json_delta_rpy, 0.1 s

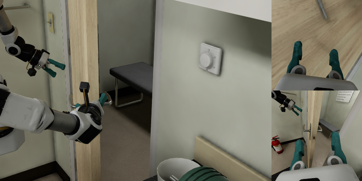R 364 -197 1156, 52 85 -8, 80 -45 39, 72. L 432 226 1118, 75 -28 -59, -17 78 -60, 72. Camera -107 -1111 1639, 53 75 -40, 82 -57 2

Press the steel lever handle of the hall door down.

{"left": {"position": {"x": 0.2, "y": -5.9, "z": -11.2}, "rotation": {"roll": -2.9, "pitch": 1.6, "yaw": 2.5}}}
